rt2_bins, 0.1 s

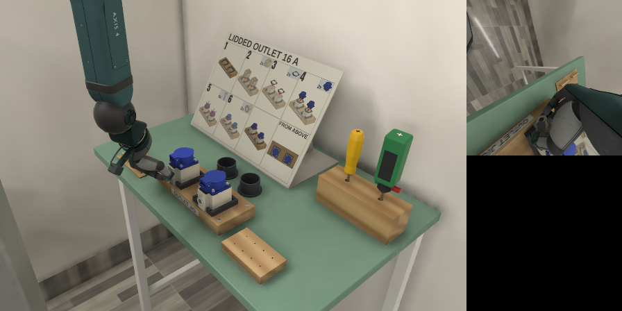R 332 -384 45, -24 -65 -72, 86 20 -47, 8, tips 18 30 107, 18 61 108, 7 43 71. Base. Camera -430 -175 608, 76 -37 -54, -44 -90 1

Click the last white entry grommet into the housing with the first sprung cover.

0 128 127 129 135 131 124 239 128 128 128 128 128 128 128 128 128 128 128 128
